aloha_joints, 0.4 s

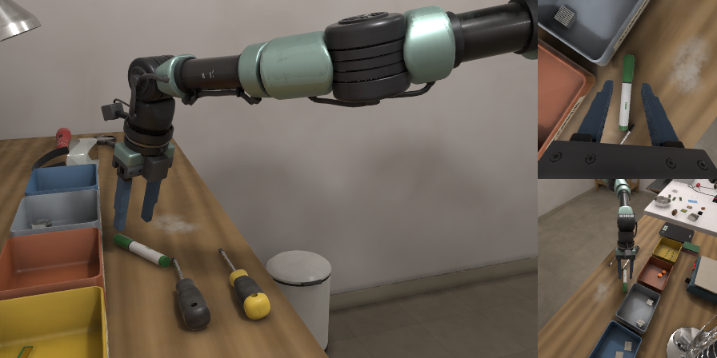R joints 4 79 90 52 98 63 4, 583 -360 961, 18 -31 -93, -87 -50 0, 40. Torso joints 661. Camera 618 420 1262, -30 -90 -30, -95 32 0
[0.073, 1.382, 1.563, 0.913, 1.706, 1.095, 0.066, 0.50, 0.661]

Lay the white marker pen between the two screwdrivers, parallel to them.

[0.094, 1.322, 1.583, 0.857, 1.722, 1.034, 0.097, 0.50, 0.661]
